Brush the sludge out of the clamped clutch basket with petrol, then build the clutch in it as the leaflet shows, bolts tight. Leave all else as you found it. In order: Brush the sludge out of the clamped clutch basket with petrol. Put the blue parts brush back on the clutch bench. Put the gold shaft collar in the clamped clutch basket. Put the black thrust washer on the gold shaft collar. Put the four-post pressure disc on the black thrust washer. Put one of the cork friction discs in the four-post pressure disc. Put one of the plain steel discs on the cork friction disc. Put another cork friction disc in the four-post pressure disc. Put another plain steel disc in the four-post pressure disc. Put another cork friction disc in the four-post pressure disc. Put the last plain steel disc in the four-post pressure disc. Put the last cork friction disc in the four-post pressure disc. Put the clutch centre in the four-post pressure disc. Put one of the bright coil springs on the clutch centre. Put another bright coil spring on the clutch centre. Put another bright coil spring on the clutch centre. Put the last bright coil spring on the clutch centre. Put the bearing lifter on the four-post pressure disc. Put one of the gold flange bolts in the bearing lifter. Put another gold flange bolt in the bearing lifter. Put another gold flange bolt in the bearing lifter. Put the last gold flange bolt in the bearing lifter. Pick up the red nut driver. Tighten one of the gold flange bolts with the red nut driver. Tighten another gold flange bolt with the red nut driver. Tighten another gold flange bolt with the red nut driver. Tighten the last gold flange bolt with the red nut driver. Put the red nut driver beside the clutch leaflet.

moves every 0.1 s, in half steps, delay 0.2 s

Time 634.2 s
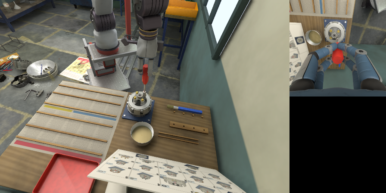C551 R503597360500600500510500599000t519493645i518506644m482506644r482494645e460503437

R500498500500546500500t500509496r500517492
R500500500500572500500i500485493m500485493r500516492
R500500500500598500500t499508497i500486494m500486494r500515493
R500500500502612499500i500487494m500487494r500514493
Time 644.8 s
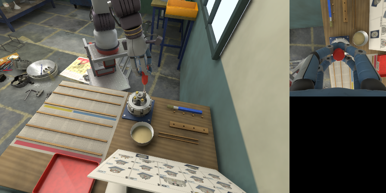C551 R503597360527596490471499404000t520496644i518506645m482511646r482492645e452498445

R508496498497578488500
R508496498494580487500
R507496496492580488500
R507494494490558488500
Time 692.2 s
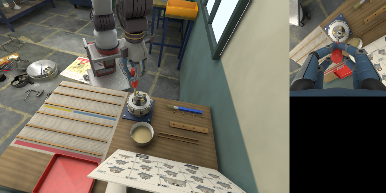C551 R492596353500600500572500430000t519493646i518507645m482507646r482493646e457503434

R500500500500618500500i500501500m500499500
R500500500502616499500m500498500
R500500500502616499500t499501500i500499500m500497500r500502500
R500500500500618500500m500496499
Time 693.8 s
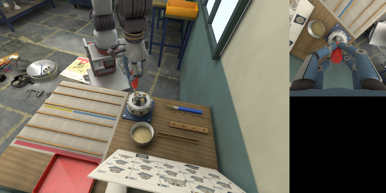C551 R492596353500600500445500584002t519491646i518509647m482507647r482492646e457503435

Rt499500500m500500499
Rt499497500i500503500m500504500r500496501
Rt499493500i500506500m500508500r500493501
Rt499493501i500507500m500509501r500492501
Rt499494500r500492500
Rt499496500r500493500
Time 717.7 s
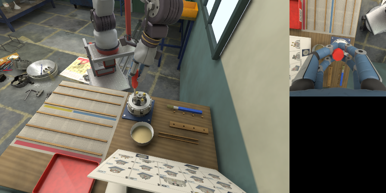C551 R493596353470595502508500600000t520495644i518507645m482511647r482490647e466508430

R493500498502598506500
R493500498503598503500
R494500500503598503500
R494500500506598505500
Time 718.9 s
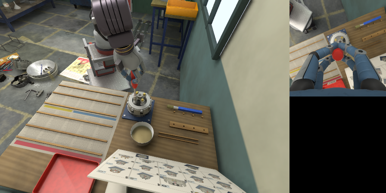C551 R492596353516595526586499448000t520496644i518506645m482511647r482490647e455510422

R501500504
hold
R504500505505506496500
R503500503505520496500
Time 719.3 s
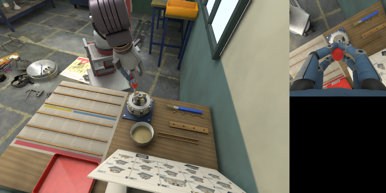C551 R492596352518595523580499440000t520496644i518506645m482510646r482490647e454509423

R501500504505540496500
R500500506505568496500
R500498506505588494500
R502498506505596494500
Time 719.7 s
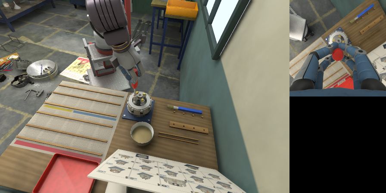C551 R492596352523595519565499424000t520496643i518506645m482510646r482490646e453507425

R504498505505598494500
R504498505502598493500
R504498505500598494500
R505498503500596494500
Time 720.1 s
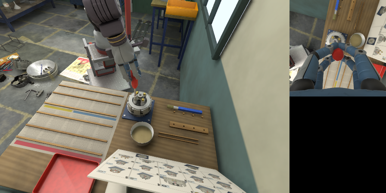C551 R492596353530595499500499400000t520496643i518506645m482510646r482490646e449502435

R507498502500594494500
R506498500498588494500
R506498500496578495500
R506498498496548493500
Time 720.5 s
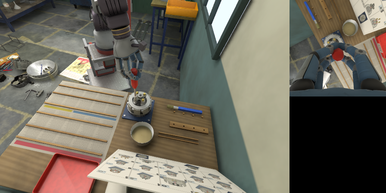C551 R492597353524595482442499418000t520496643i518506645m482509646r482490646e449498445

hold
R505498494494504495500
hold
hold
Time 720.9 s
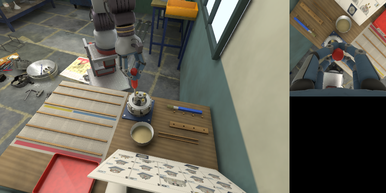C551 R492597354517595475417500444000t521496643i518506645m482509646r482490646e450497448

R503498497494514495500
R505498496494530495500
R505498496494550495500
R505498496493568498500
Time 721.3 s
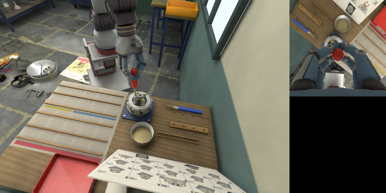C551 R492597354514595474413500451000t521496643i518506645m482509646r482490646e450497448

R508498498493578498500
R507498496493582498500
R505498494493586498500
R505498494494590500500
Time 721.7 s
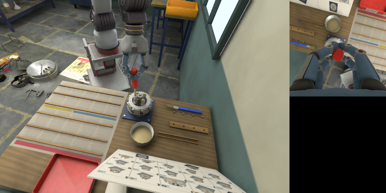C551 R492597354502595470400499491000t521496643i518506645m482509646r482490646e453497448

R502498493494574500500
R500498494492540502500
hold
hold
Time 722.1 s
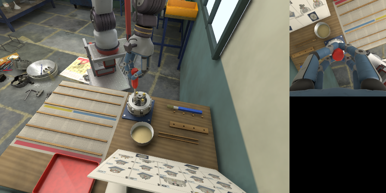C551 R493597354484595475415499552000t521496643i518506645m482509646r482490646e458500444

R496498495
Rt498522485i500464472m500460470r500540470
Rt498510493i500478486m500474484r500526484
Rt499494501i500500498m500497497r500503497
Rt499487503i500511501m500508500r500493500
Rt499487504i500512502m500510501r500492501
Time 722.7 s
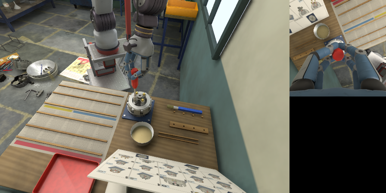C551 R493597354484595475416500554000t521496643i518507645m482509646r482490646e459500443

Rt498488503i500513502m500510502r500491501
Rt499497501i500506501m500505501r500495501
Ri500501500m500501500r500499500
Ri500498500m500499500r500501500
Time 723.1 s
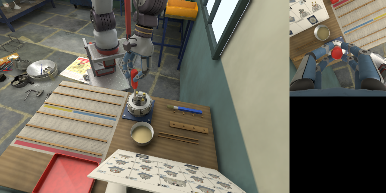C551 R492596353483595473416500554019t519482647i518517646m482517646r482483647e459500444

hold
R500500500500492500500m500499500r500501500
R500500500500474500500m500499500
R498498501500452500500
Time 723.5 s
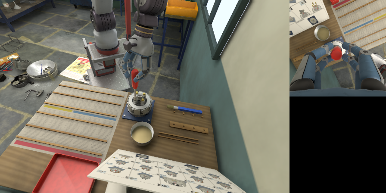C551 R492596353482594472416500554020t519482647i518518647m482518647r482482647e459500444

R496500501500430500500
R496498501500418500500
R496500499500418500500
R496500499500420500500
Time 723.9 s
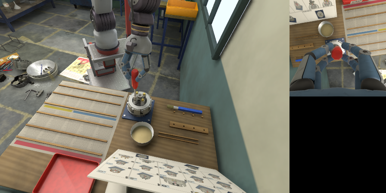C551 R493596353492594468403500523020t519482647i518518647m482517647r482482647e455498447

R497500497500420500500
R498498499500422500500
R498498499498422501500
R497500497498420501500
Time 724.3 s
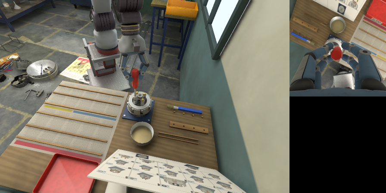C551 R492596353509595469405500470020t519482647i518517647m482517647r482482647e450497449

R497502497500416500500
R499502496500412500500
R499500496500404500500
R499500496500394500500
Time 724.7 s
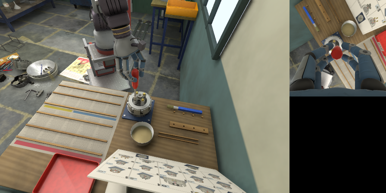C551 R492596353525595479437499422020t519482647i518517647m482517647r482482647e448498445

R499502496500388500500
R501502498498388501500
R503502497498388501500
R503500497501386502500
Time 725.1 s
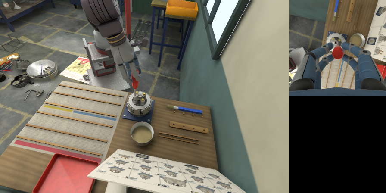C551 R492596353532595505517500401020t519482647i518517647m482517647r482482647e449502434

R503502497501386502500
R504502499500388500500
R504502501500388500500
R504502501500388500500
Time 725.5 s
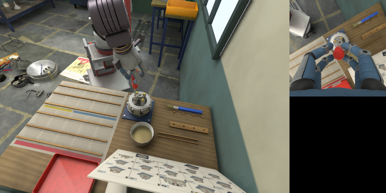C551 R492596353517595527585500447020t519482647i518517647m482517647r482482647e455510422

R504500501498388501500
R504500501498388501500
R505500503498388501500
R503502503501388502500
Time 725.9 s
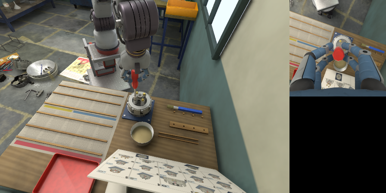C551 R492596353491595531596500528020t519482647i518517647m482517647r482482647e463515418

R504498505501386502500
R503500503498386501500
R501498504498414501500
R501500502500458500500
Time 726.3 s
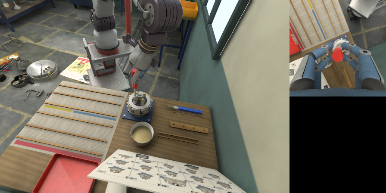C551 R493596353471595514543500590020t519482647i518517647m482517647r482482647e467512424

hold
R500500500
hold
Rt500502500i500499500m500499500r500501500
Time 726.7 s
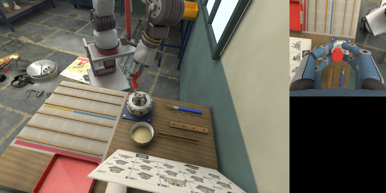C551 R493596353468595501504500600020t519482647i518517647m482517647r482482647e467509429

Rt500505500i500496500m500496500r500505500
Rt500506500i500495500m500495500
Rt500506500i500495500m500495500r500505500
Rt500506500i500495500m500495500r500506500
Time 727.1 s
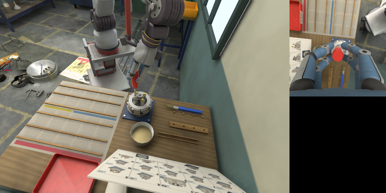C551 R493596353468595501504500600015t519485647i518516647m482516647r482484647e467509429

Rt500506500i500495500m500495500r500506500
Rt500507500i500494500m500499500r500501500
Rt500506499i500494499
Rt500510495i500486494m500486494r500514494
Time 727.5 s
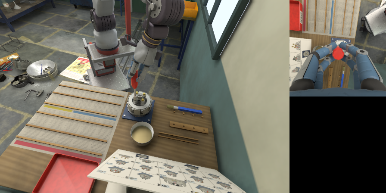C551 R493596353468595501504500600005t519491648i518512647m482512647r482489648e467509429

Rt499521487i500470482m500468482r500532482
Rt499529480i500460471m500458471r500542471
Ri500460470m500457469r500542469
Rt499529479i500459467m500453465r500545465
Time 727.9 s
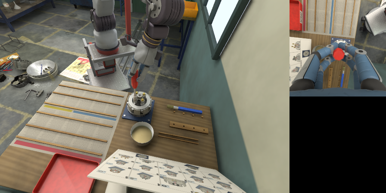C551 R493596353468595501504500600000t519496646i518508646m482512647r482490647e467509429

Ri500459466
hold
Ri500459467
hold
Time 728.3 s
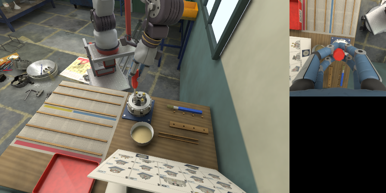C551 R493596353469595501504500600000t520497645i518507646m482512647r482490647e467509429

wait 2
R496498499499508504500
R496498499499520504500
R495500497501548504500
R495500497502578506500
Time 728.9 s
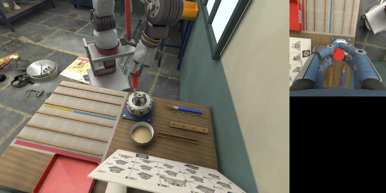C551 R493596353470595502509500600000t520497645i518507646m482512647r482490647e466509429

R494500495502594506500
R495500497501598504500
R491500498503598503500
R492500500504598505500
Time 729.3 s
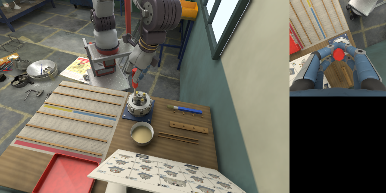C551 R493596353476595519561499580000t520497645i518507646m482512647r482491647e467513423

R494500500506600505500
R494500502505600503500
R492500502505600503500
R493498506507600502500
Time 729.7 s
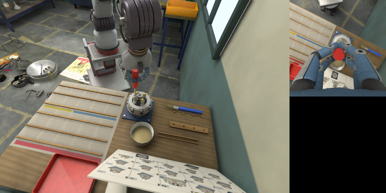C551 R493596352495595530598499520000t520497645i518507646m482512647r482492646e462514418

R497498505509572502500
R499498504509534502500
Rm500453464r500541467
Rm500452463
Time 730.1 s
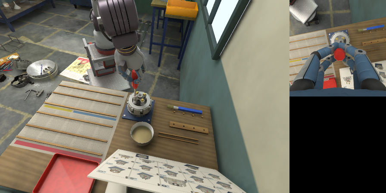C551 R492596352511596527594499465000t520497645i518507646m482513648r482494645e456511421

R502500506r500540468
hold
R502500506510510497500
R502500506510524497500
R500500506510538497500r500540469
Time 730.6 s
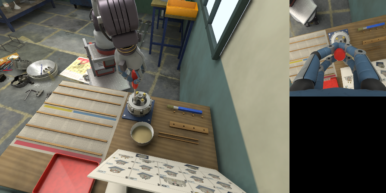C551 R492596352511596526593499463000t519498645i518507646m482513648r482495645e456511421

R500500506509552495500
R502500506509562495500
R502500506509564495500t499527480
R502498506510566493500
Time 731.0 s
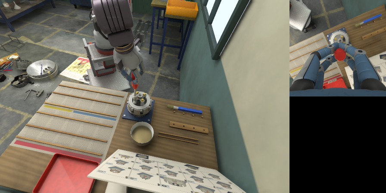C551 R492596352517596522582498443000t519498645i518507646m482514648r482495644e454509424

R504498505510566493500
R504498505508566491500i500458466r500538471
R506498505508568491500r500537471
R506498505507556490500
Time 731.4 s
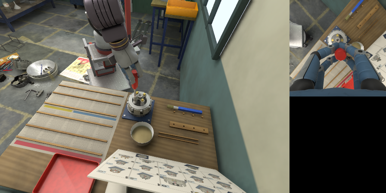C551 R492596352525596513550498413000t520498644i518507647m482513648r482497643e451505430

R507496502507534488500
R506496500507516488500
hold
hold
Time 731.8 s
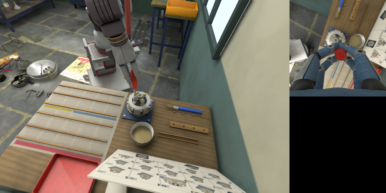C551 R491597353527596503520498402000t520498644i518507647m482513648r482498643e450502435

R506496500504522486500
R507496502504538486500
R507496502504552486500
R509496502504560484500
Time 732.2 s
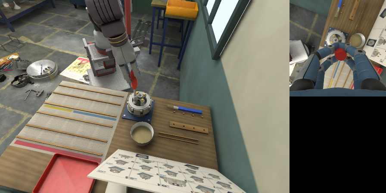C551 R491597353527596503516498401000t520498644i518507646m482513648r482498643e450502435

R508496500504544484500
Rr500535472
R508494498501512483500
hold
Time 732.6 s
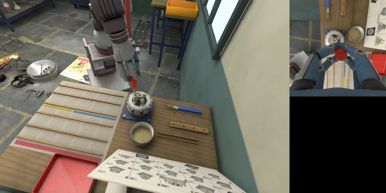C551 R491597353525597495486498401000t520498644i518507646m482513648r482499643e450500439

Rt499526482m500452464r500534473
Rt499518488i500469477m500462475r500525483
Rt499500498i500490493m500484491r500503497
Rt499487502i500508500m500502498r500486504
Rt499486502i500511500m500504498r500483504
Ri500514501m500505500r500480506
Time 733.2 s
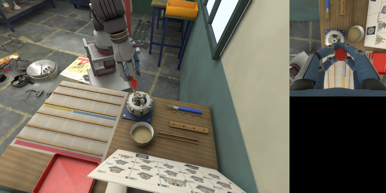C551 R491597353525597495485499401000t519497644i518506646m482513648r482499643e450500439

Rt500495501i500515501m500505500r500477507
Rm500501500r500490502
R500502500i500501500m500499500r500501500
Ri500497500m500499500r500505499
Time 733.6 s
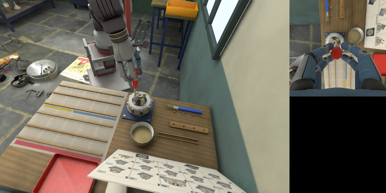C551 R492596353530595494483499402019t519483646i518518646m482518646r482481647e449500440

R500500500500498500500
R502500499500484508500
R504500499501466518500
R504500499500452527500
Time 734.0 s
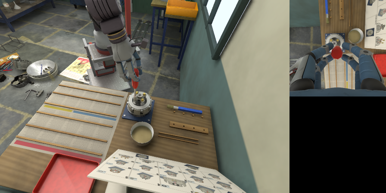C551 R492596353532595494482500402020t519483647i518518646m482517646r482482647e448500440

R502500499499444532500
R504500501495440533500
R504500501492444529500
R502500501493466519500
